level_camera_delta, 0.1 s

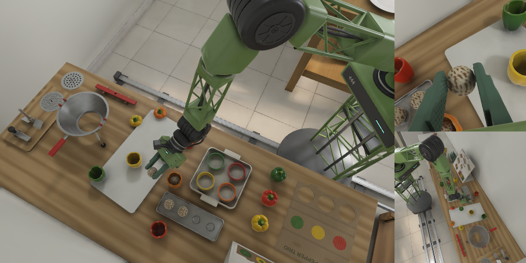R -164 939 292, -65 55 -51, -62 1 79, 35. Base. Camera 1055, 0 90 44, 100 -1 0

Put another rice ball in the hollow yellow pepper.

R461503532501507501498 B500500500
